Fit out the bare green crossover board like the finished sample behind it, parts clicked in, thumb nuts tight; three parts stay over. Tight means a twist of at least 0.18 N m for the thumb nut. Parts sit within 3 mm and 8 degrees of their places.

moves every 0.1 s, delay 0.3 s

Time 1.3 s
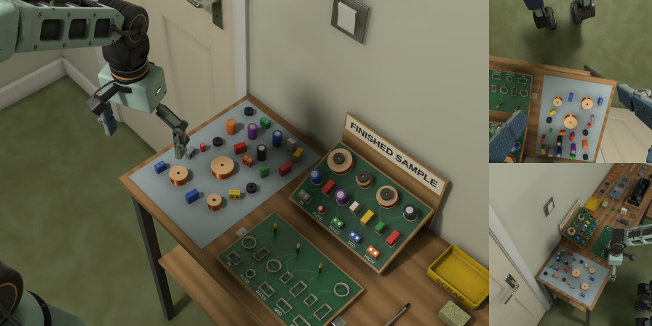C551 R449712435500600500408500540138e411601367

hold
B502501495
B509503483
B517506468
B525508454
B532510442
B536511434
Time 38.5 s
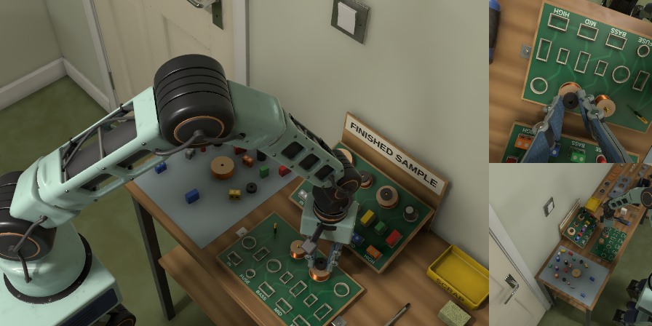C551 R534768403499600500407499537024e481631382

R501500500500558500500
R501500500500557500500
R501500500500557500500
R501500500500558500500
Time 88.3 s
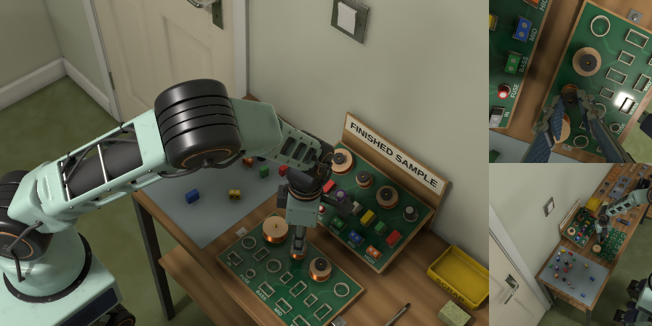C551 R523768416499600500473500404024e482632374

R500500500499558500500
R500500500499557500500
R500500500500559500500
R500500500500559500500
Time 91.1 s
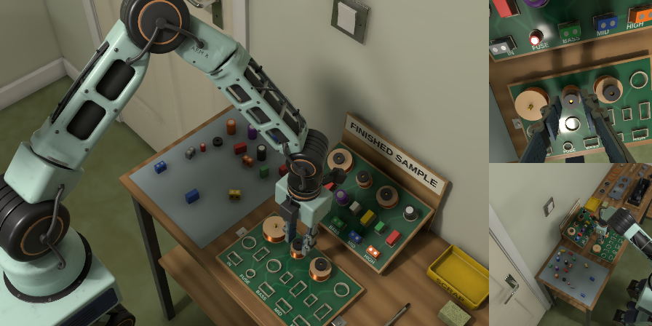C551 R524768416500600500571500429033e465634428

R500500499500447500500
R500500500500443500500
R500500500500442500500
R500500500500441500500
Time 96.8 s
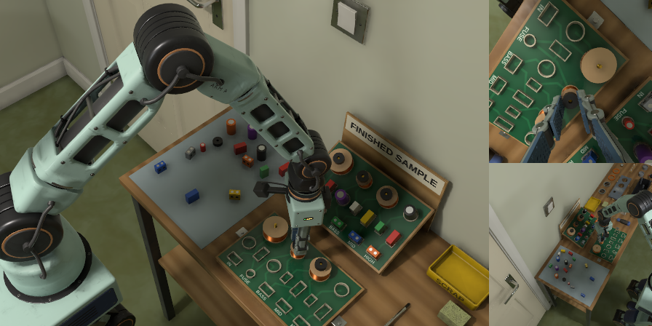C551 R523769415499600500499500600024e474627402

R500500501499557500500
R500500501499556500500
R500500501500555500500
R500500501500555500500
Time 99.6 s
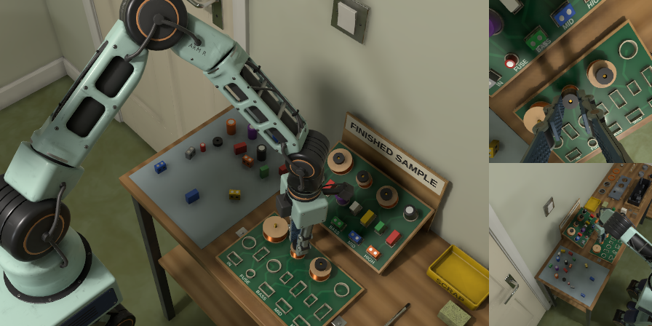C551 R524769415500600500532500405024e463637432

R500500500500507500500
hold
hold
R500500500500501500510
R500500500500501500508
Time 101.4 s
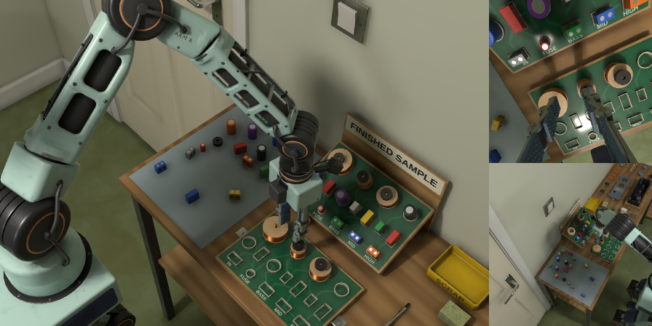C551 R519763424500600500559500419040e457631432

R479500536500453501500
R480500536501454500500
R479499537501453500500
R479499537500454500500
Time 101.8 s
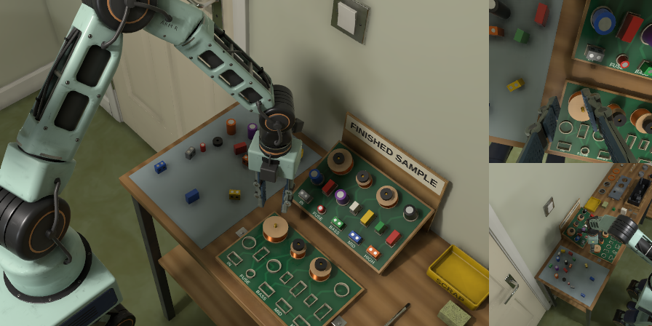C551 R510763440500600499597500477040e452628433

R479500536500455501500
R480500536500454501500
R480501535500454500500
R479500537501453500500
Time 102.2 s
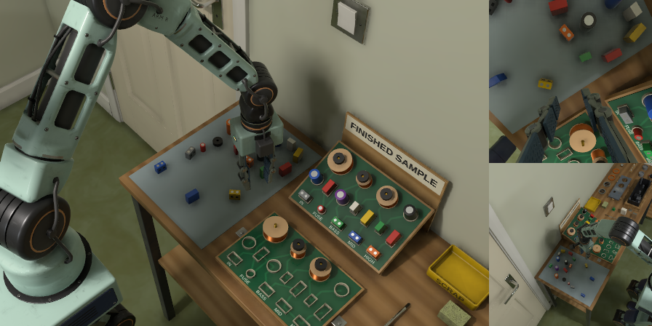C551 R501763456500600500589500545040e448626433

R479500536501454500500
R480500536500455500500
R479500537500454500500
R480500536500455501500
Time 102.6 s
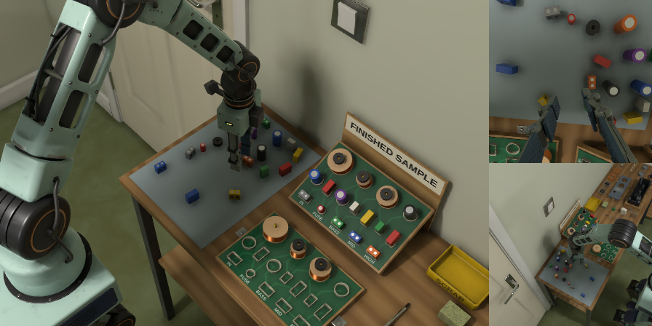C551 R492763472500600500538500593040e447627435

R481502533500458501500
R483505530501463500500
R489509519501475500500
R494510510500486500500
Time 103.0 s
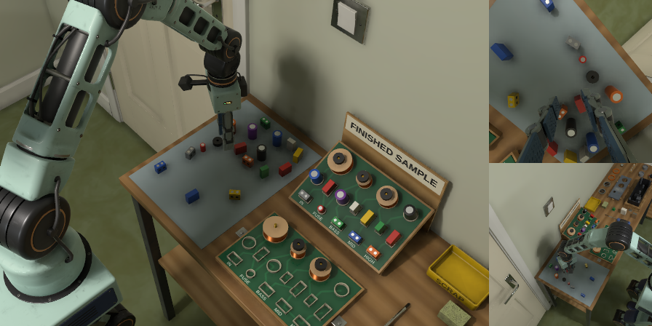C551 R484763488500600499469501595040e447631438

R498508504
R499503501501499500500
hold
hold
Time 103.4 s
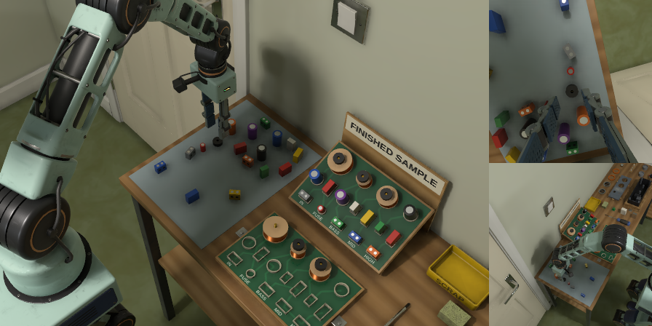C551 R479767497500600499434501575040e449635442

R501507500
R501514500
R500520500
R500521500
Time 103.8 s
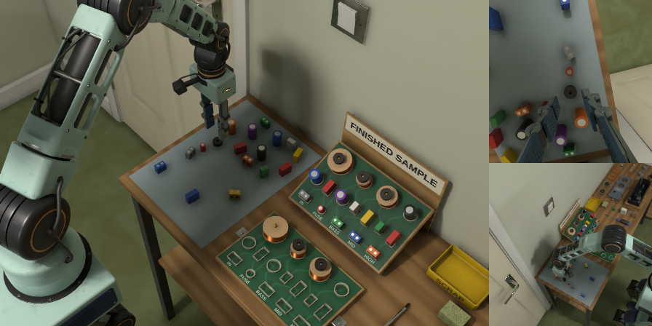C551 R478767497500600500433500574040e449636442

R500518500
R500512500500500500460
R500506500
hold
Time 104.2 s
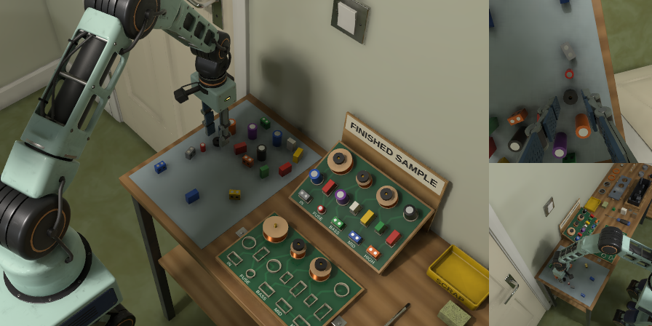C551 R478775497500600500433500574040e450640445

hold
hold
hold
R500498500
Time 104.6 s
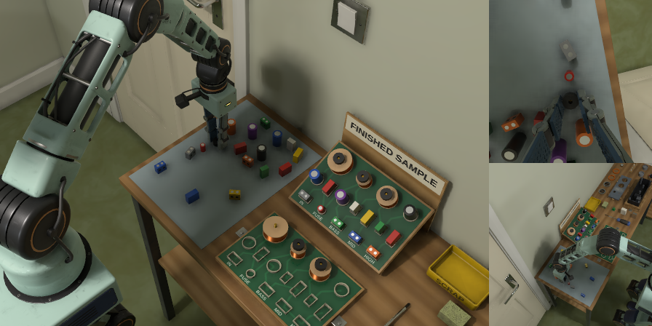C551 R479778497499600500433500574025e451643446

R500489500
R501478499500498500500
R503468493500491500500
R507466486500482501500
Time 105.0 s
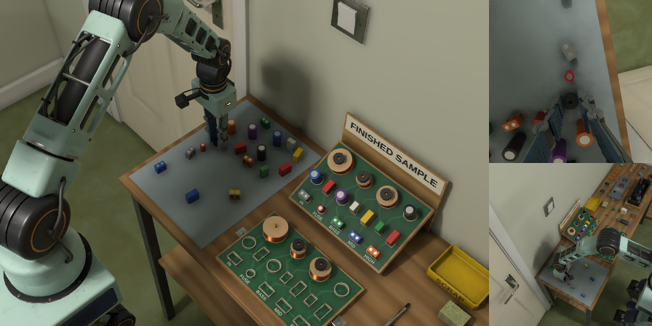C551 R479778497500600500433500574024e451642446

R511477478500470501500
R515490471499460500500
R516498468499456500500
R516500467500454500500
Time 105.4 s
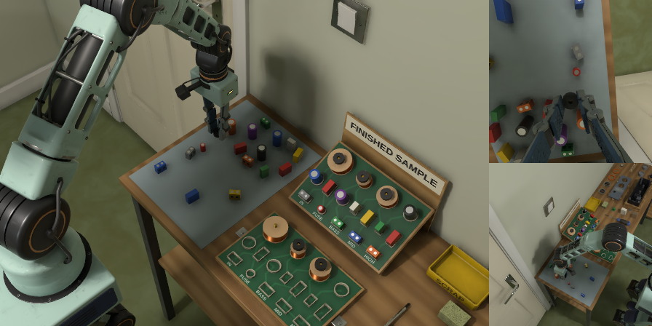C551 R480766494500600500423499564024e451634439

R517500467500454500500
R517500467499454500500
R516500467499454500500
R517500467499453500500
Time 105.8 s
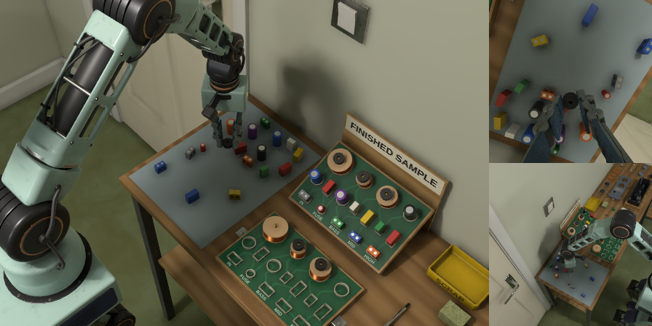C551 R486763481499600500400499504024e459629427

R517500467500453501500
R516500467500454501500
R516500466500454500500
R517500467500454500500
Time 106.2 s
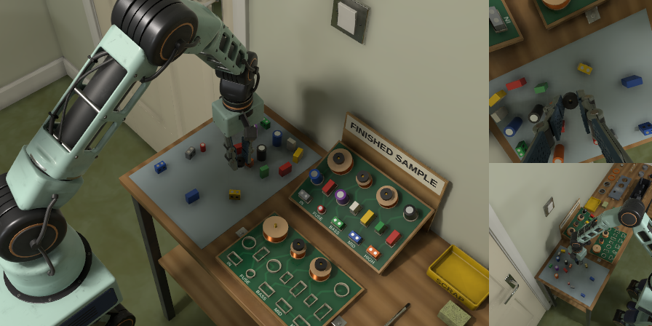C551 R494763466500600499422499438024e468627414

R517501467500453500500
R517501467500453500500
R516500467500454500500
R516500468500455500500
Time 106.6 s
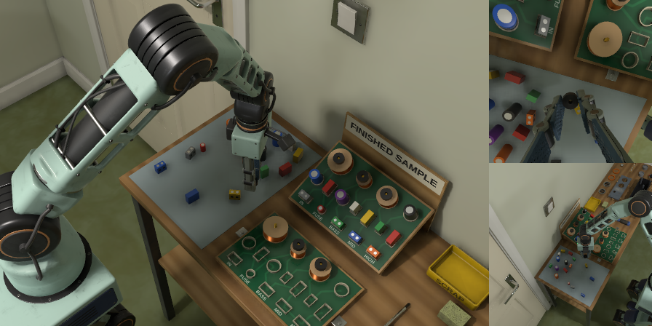C551 R500763452499600500480500402024e475627399

R515501469500457500500
R513502473500462500500
R509504482499474500500
R506505490499486500500
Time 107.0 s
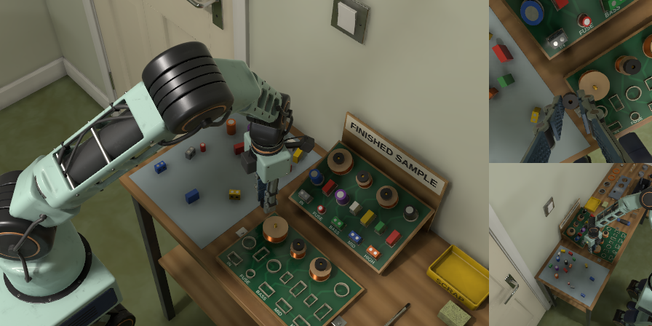C551 R508763437499600500549500413024e480629383

R502504497500494500500
hold
hold
hold
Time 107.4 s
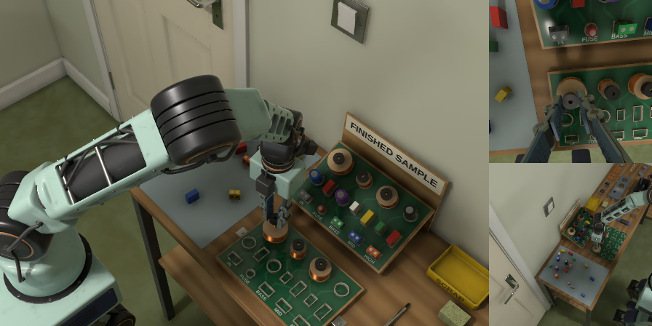C551 R512764429499600500579500439024e482632374

hold
R500502500
R500504500
R500505500
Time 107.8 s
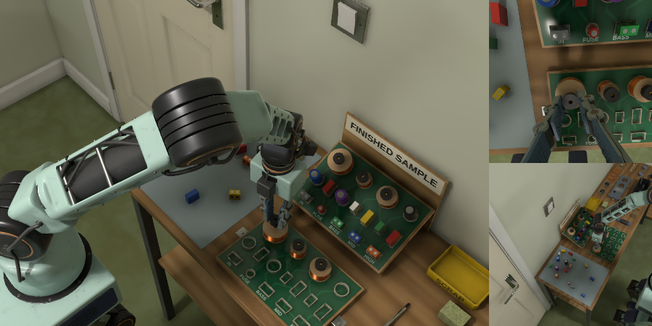C551 R512765429499600500580501440024e483633374

R500505500
R500506500
R500505500
hold
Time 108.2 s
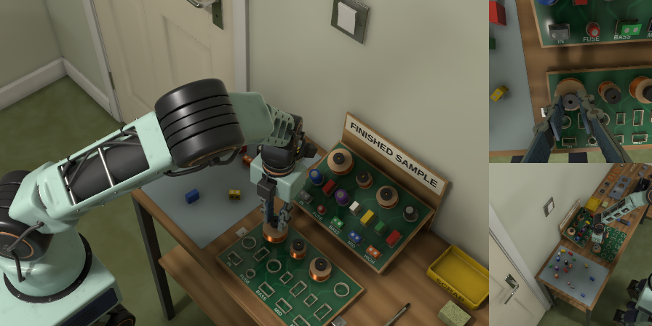C551 R512767429499600500580501440024e483633374

R500500500
hold
hold
hold
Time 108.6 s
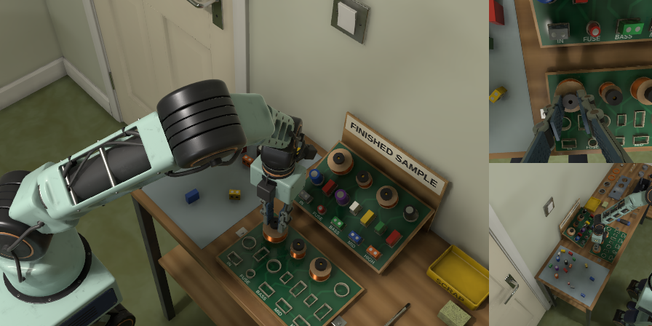C551 R512768429499600500580501440024e484634375

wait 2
R500500500500514499500
R500500500500531499500
R500500500500545500500
R500500500499553500500
R500500500499557500500
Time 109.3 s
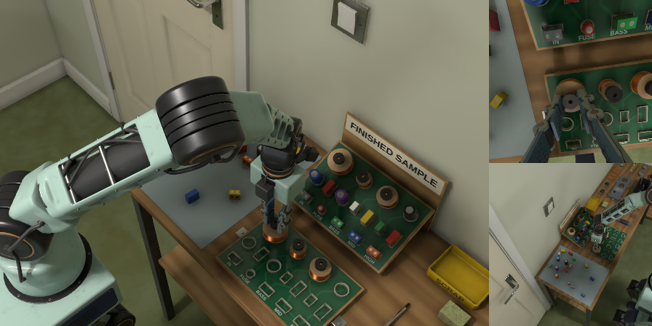C551 R512768429500600500570501429024e483634375

R500500500499557500500
R500500500499557500500
R500500500499558500500
R500500500499558500500
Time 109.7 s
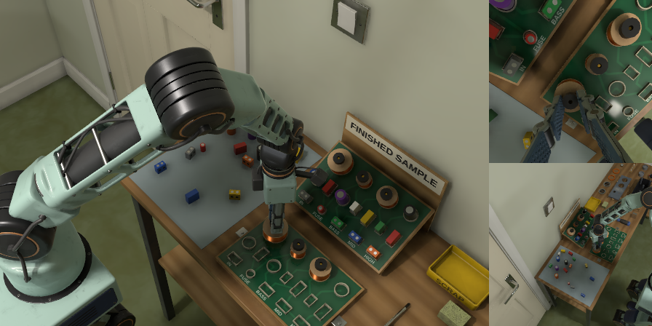C551 R512768429499600500497500400024e480630383

R500500500499559500500
R500500500499558500500
R500500500499557500500
R500500500499557500500
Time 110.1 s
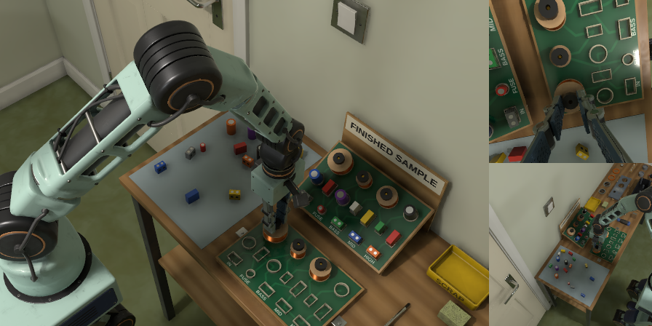C551 R512768428499600500421499439024e476626392

R500500500500558500500
R500500500500559500500
R500500500500559500500
R500500500500558500500
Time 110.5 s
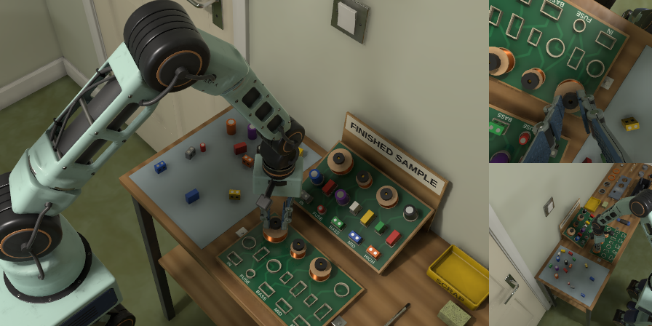C551 R512768428499600499402499521024e472625400

R500500500500558500500
R500500500500559500500
R500500500500559500500
R500500500500559500500
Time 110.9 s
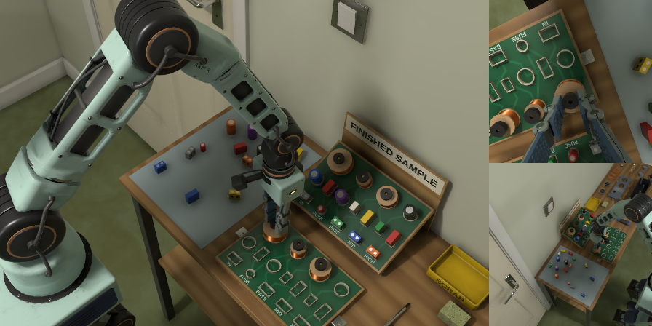C551 R512768428499600500455500589024e468624408

R500500500500558499500
R500500501500558499500
R500500501500558500500
R500500501500558500500
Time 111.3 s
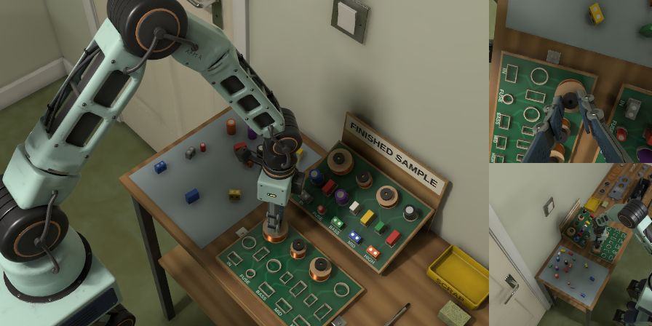C551 R512768428499600500541500591024e464625416

R500500501500557499500
R500500501500559500500
R500500501500556500500
R500500501500547500500
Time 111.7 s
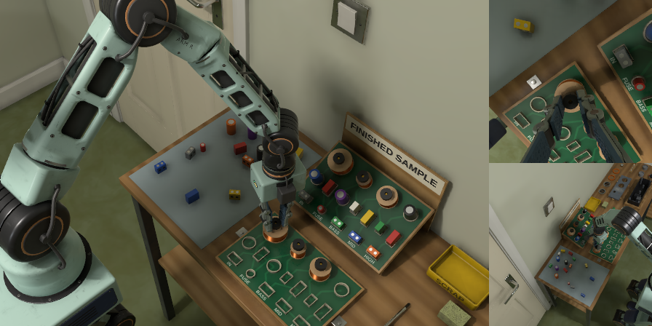C551 R512768428499600500597500526024e460627425

R500500501500536500510
R500500501500521500509
R500500501500507500500
hold
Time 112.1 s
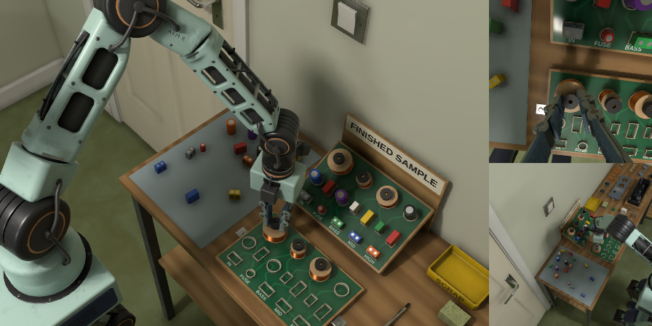C551 R512768428500600500587500450024e455631433

hold
hold
R500500500500485500500
R500500500500469500500
R500500499500456500500
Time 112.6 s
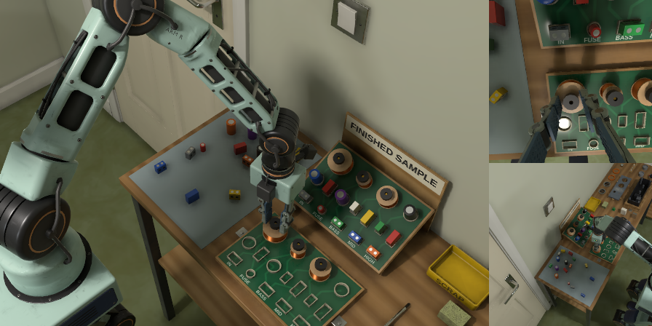C551 R512768429500600500580500440033e454632435

R500500499500447500500
R500500500500444500500
R500499500500443500500
R500500500500441500500
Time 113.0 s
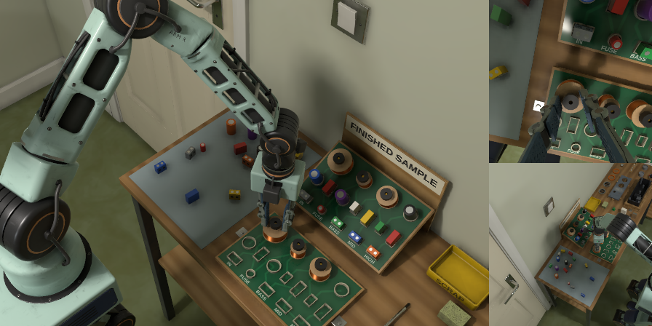C551 R512768428500600500598500478033e457630431

R500500500500442500500
R500500500500442500500
R500500500500441500500
R500500500500443500500
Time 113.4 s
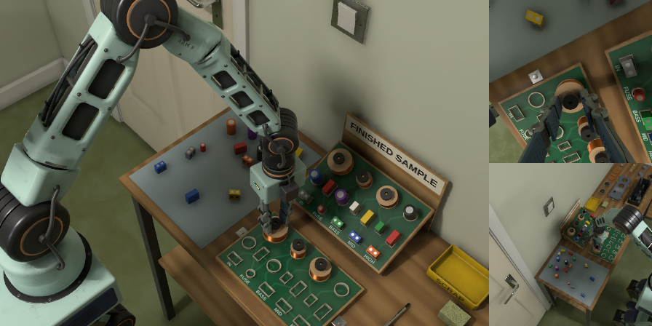C551 R512768428499600500579500561033e461627422

R500500500500442500500
R500500500500443500500
R500500500500443500500
R500500500500443501500
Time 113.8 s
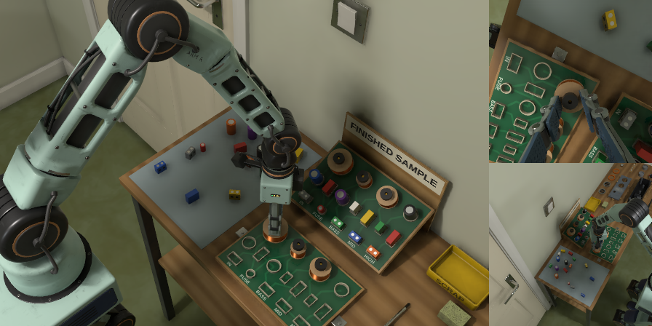C551 R512768429500600500502500600033e465625414

R500500499500442501500
R500500499500442500500
R499500500500442500500
R500500500500442500500
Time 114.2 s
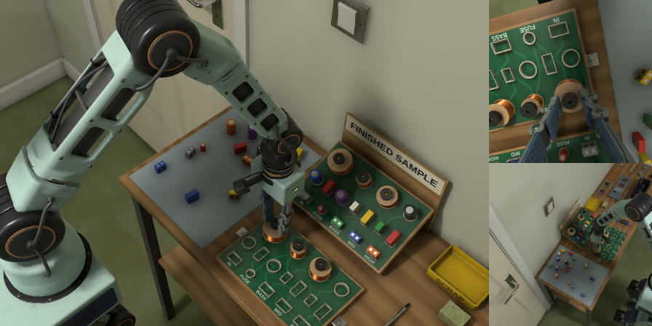C551 R512768429499600500425500566033e469624406

R500500500500443500500
R500500500500442500500
R500500500500442501500
R500500500500442501500
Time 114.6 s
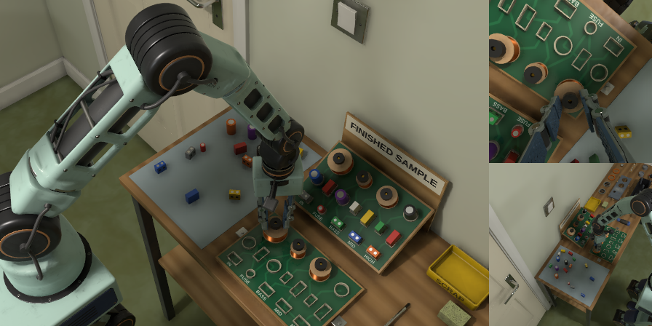C551 R512768428499600499401499484033e473625398

R500500500501443500500
R500500500501443500500
R500500500500441500500
R500501500500442500500
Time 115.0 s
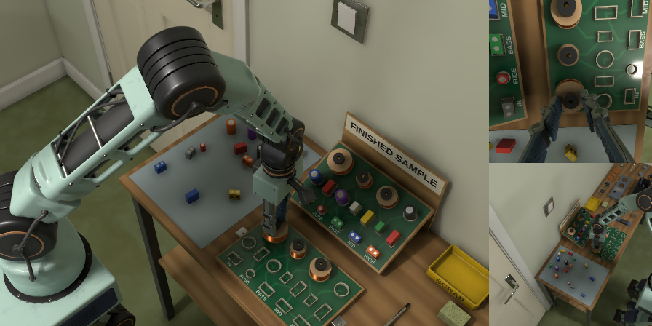C551 R512768429499600499451499413033e478628389

R499500500500444500500
R500500500500452500500
R500500500500463500467
R500500500500479500500
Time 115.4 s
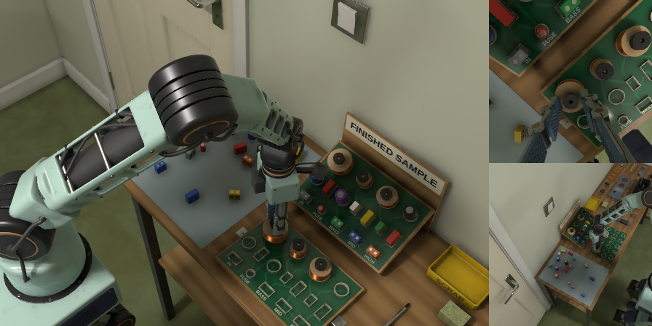C551 R512768429499600500536500407033e482631380

hold
hold
hold
hold
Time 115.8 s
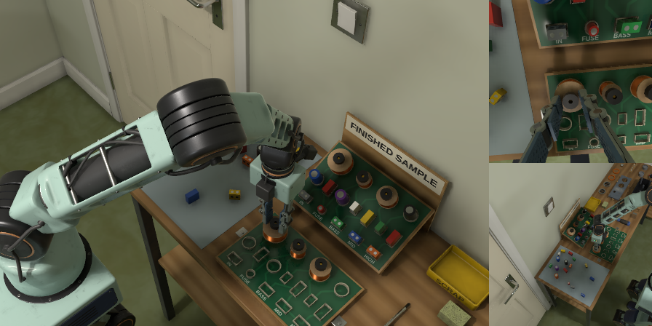C551 R512768429500600500580500440025e484634375

hold
hold
R500501500500514500500
R500501500500531500500
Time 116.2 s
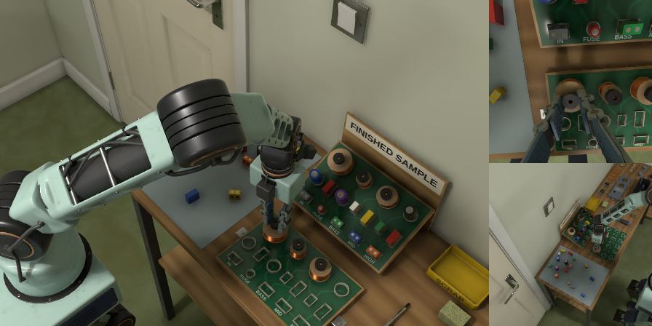C551 R512768429500600500580500440024e484634375

R500501500500545500500
R500501500500553500500
R500501500500558500500
R500501500500559500500
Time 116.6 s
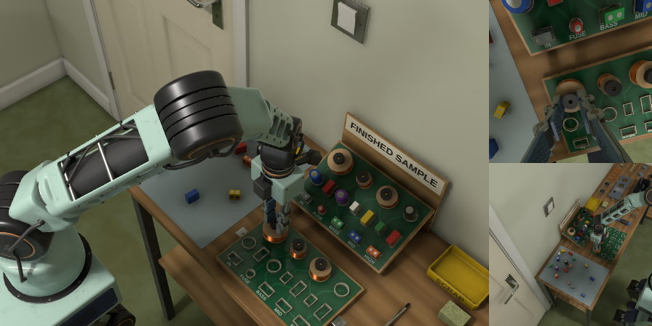C551 R512768429500600500558500419024e483633377

R500501500500559500500
R500501500500558500500
R500501500500558500500
R500501500500559500500
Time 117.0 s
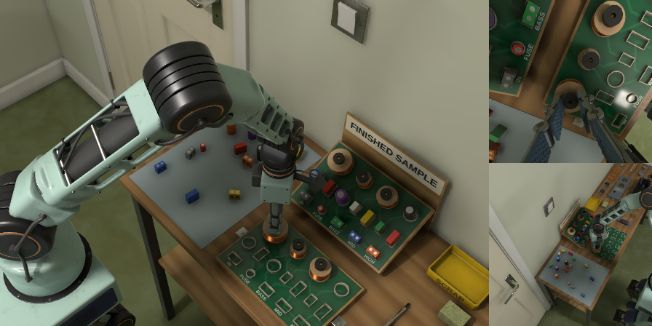C551 R512768429499600500475500403024e479629385

R500501500500558500500
R500501500500558500500
R500501501499558500500
R500501501499558500500
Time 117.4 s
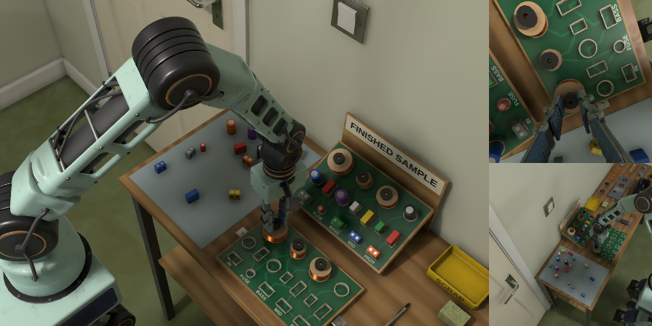C551 R512768428499600500409499458024e476626393

R500501501500559500500
R500501501500558500500
R500501501500557500500
R500501501500558500500
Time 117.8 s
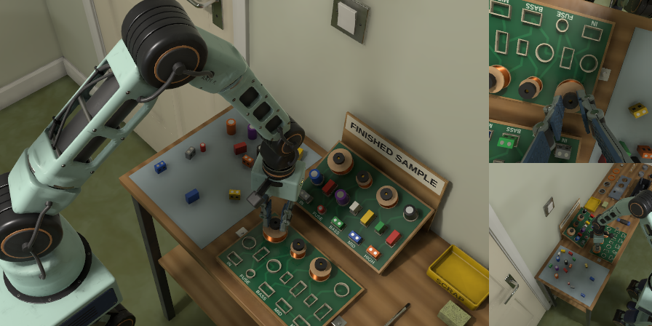C551 R512768428499600500410499544024e471625402

R500501501500559500500
R500501501500558500500
R500501501500557500500
R500501501500558500500
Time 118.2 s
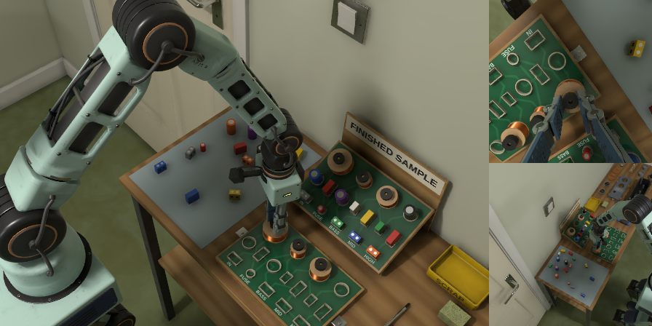C551 R512768428499600500477500597024e467624410

R500501501500558500500
R500501501500558500500
R500501501500557500500
R500501501500558500500
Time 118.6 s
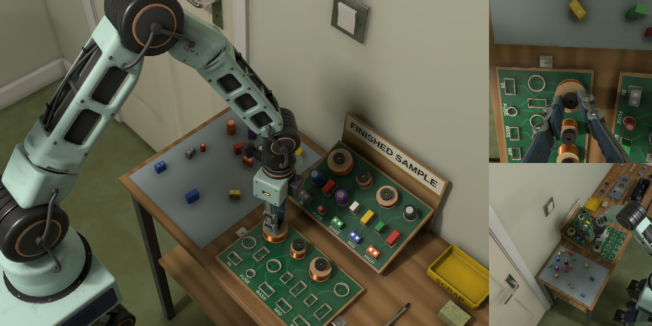C551 R512768428499600500561500579024e463626419

R500501501500558500500
R500501501500558500500
R500501501500548500500
R500501501500537500510
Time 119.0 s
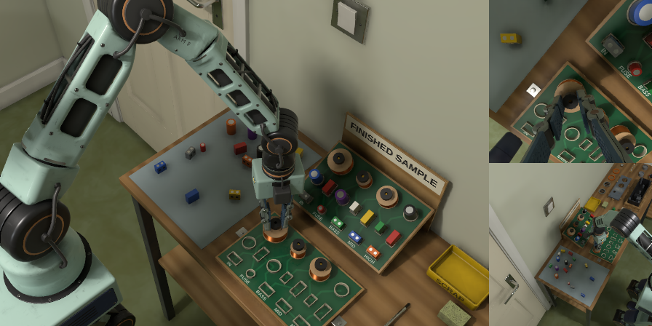C551 R512768428500600500600500503024e459628427

R500501501500520500508
hold
R500500499500501500500
R500500499
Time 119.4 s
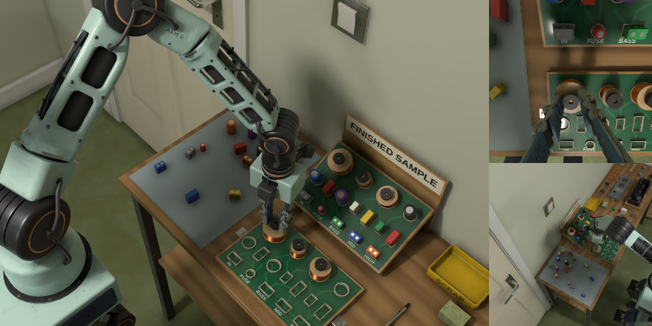C551 R512768429500600500582500442031e455632434

hold
hold
R500500500500485500500
R500500500500469500500
R500500500500456500500
